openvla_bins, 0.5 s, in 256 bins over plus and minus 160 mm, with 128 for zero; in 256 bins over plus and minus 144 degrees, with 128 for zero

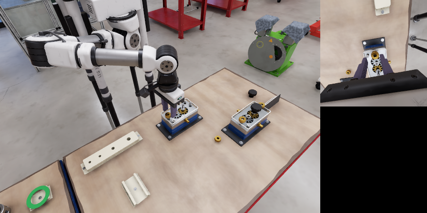R 35 17 672, 8 69 72, -62 -53 57, 36. Base. Camera 615, -7 -69 -72

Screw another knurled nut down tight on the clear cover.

184 145 117 125 107 106 103 128 128 128
